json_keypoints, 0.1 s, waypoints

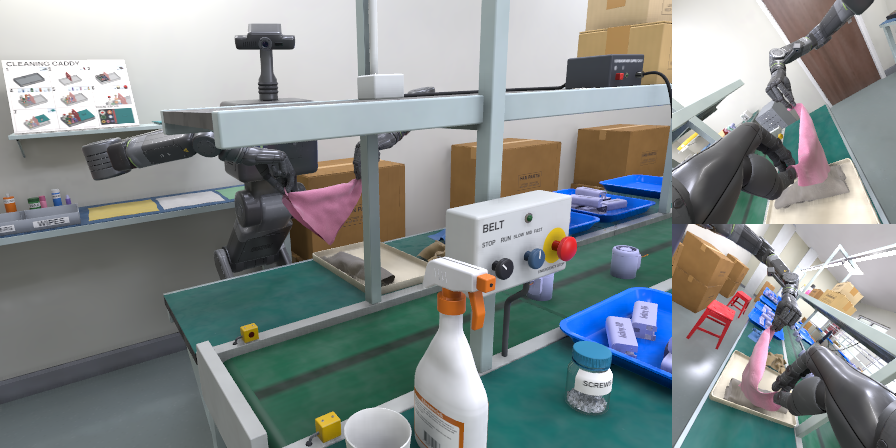R 413 -143 238, 8 37 -93, 19 90 38, 0, tips 15 39 126, 25 50 126, 7 50 126, -10 43 56, -22 42 51. L 411 96 238, 8 -36 -93, -20 91 -37, 0, tips 18 -36 123, 23 -50 124, 7 -45 125, -10 -43 56, -22 -42 51. Base. Camera 1482 -620 461, -83 49 -27, 51 86 -5
{"right": {"points": [402.5, -187.1, 348.6, 410.7, -151.7, 233.8, 414.5, -133.6, 241.4], "thumb": [14.6, 38.6, 125.5], "index": [24.6, 50.4, 125.8], "middle": [7.0, 50.3, 125.8], "ring": [-9.9, 43.5, 55.7], "little": [-21.7, 41.6, 51.1]}, "left": {"points": [401.8, 139.8, 349.1, 409.1, 105.4, 234.0, 413.1, 87.2, 241.4], "thumb": [17.6, -36.3, 123.4], "index": [23.4, -50.3, 124.4], "middle": [7.2, -45.1, 124.8], "ring": [-10.3, -42.7, 55.9], "little": [-21.8, -42.0, 51.0]}, "base": [0.0, 0.0, 0.000]}

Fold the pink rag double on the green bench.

{"right": {"points": [398.9, -206.9, 348.7, 406.7, -171.7, 233.8, 410.6, -153.6, 241.4], "thumb": [16.7, 60.4, 117.5], "index": [21.2, 40.6, 121.8], "middle": [5.5, 41.3, 121.4], "ring": [-10.0, 43.7, 55.5], "little": [-21.3, 41.4, 51.3]}, "left": {"points": [397.9, 121.4, 349.4, 405.6, 87.2, 234.2, 409.5, 69.1, 241.6], "thumb": [16.5, -49.1, 119.0], "index": [21.9, -44.8, 122.1], "middle": [5.2, -38.6, 121.2], "ring": [-10.6, -43.0, 55.8], "little": [-21.4, -42.0, 51.0]}, "base": [0.0, 0.6, 0.000]}
